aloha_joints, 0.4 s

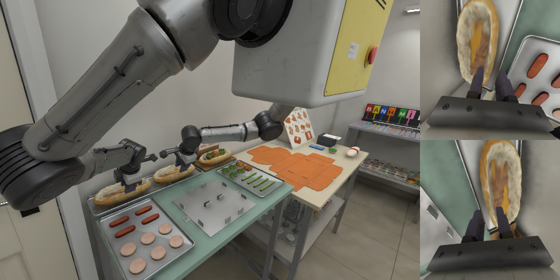R joints 28 8 -67 82 8 -77 -25, 458 24 86, 39 0 -92, 92 0 39, 27. L joints 25 45 -63 98 24 -59 -33, 455 262 85, 39 0 -92, -92 0 -39, 26. Torso joints 605. Camera -201 462 514, 69 -63 -35, -66 -75 4
[0.431, 0.783, -1.100, 1.709, 0.417, -1.033, -0.571, 0.28, 0.486, 0.132, -1.163, 1.432, 0.134, -1.344, -0.439, 0.28, 0.605]

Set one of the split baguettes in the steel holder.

[0.431, 0.766, -1.104, 1.673, 0.412, -1.012, -0.578, 0.28, 0.485, 0.133, -1.163, 1.433, 0.134, -1.345, -0.439, 0.28, 0.605]
